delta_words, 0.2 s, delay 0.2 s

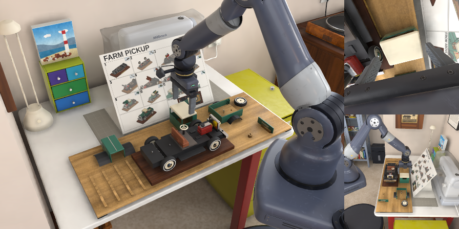R 39 705 980, -1 100 -1, -51 1 86, 98. Camera 822, 0 61 79, 100 0 0

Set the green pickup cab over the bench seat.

R down 3 away 1 tipaway 0
